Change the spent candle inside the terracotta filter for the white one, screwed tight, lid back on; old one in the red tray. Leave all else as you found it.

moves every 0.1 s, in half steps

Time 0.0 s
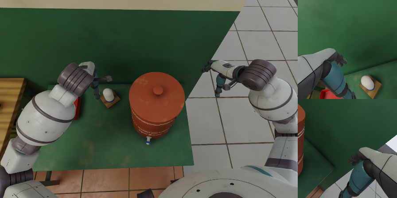C565 R583669352500600499470501595119t521486652i530630654m506630655e674684290 L444670348500600500529500404119t522514652i530370654m506370654e384667244

hold
R500496500 L500496500
R500488500e509478497 L500486500e510504503
R500476500e514458494 L500474500e515500505
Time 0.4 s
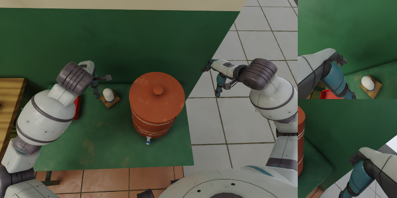C565 R583667352500600499470501595119t521486652i530630654m506630655e675682290 L444668348500600500529500404119t522514652i530370654m506370654e385667244

R501464498e515448492 L501464498e516488503
R501456498e513444493 L501456498e514478502
R500448500502500501500e511438497 L500450500e515472505
R500444500e508440500 L499446502e514470509
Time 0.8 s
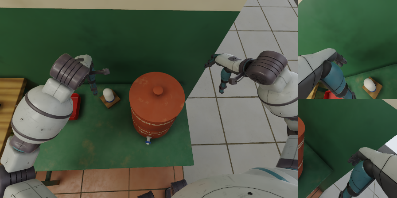C565 R583657352500600500470500595119t521486652i530630654m506630655e678669290 L444657348500600500529500404119t522514652i530370654m506370654e388662245

R500452500e506446500 L499452502502500501500e511470506
R499458502e504452499 L500456500e508470502
R500462500e503456497 L501462498e508470502
R500462500e503458497 L500464500e508470500
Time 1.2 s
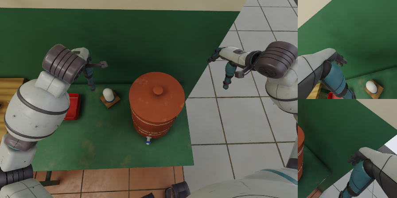C565 R583647352500600500470500595119t521486652i530630654m506630655e679658290 L444648348500600501529501404119t522514652i530370654m506370654e390656246

R500460500e503456497 L500460500e510468503
R500460500e503456497 L500458500e508466502
R500460500e503456497 L500460500e508466502
R500462500e503456497 L500462500e508468500
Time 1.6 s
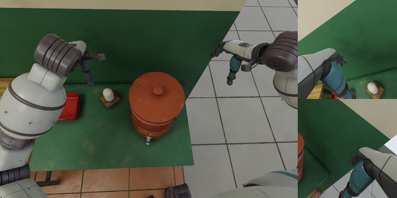C565 R583638352500600500470500595119t521486652i530630654m506630655e679648289 L444639348500600501529501404119t522514652i530370654m506370654e392649246

R500460500e503454497 L500460500e508466500
R500458500e504454495 L500460500e508464500
R500460500e504454493 L500460500e509464499
R500460500e504454493 L500458500e509464499
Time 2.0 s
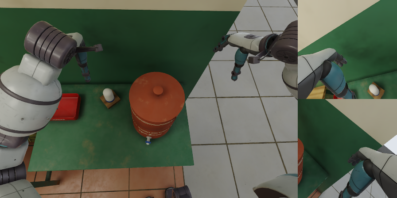C565 R583630352500600500470500595119t521486652i530630654m506630655e680638289 L444630348500600501529501404119t522514652i530370654m506370654e394641246

R500458500e504452495 L502460501e511464499
R500460500e504452493 L500462500e511464497
R500464500e506452489 L500464500e512466495
R500472500e507456485 L500472500e513470492
